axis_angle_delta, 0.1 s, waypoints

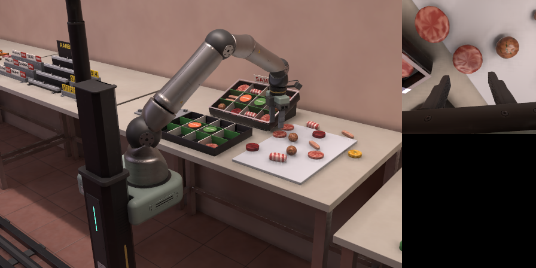R 614 -130 75, -1 0 -100, -43 -90 0, 60. Base. Camera -831 -1109 762, 66 64 -39, 69 -72 -3

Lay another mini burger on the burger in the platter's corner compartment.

position: 1.4 -0.7 -1.2; rotation: -0.57 -0.59 0.57 0.5
base: 0.0 0.1 0.0
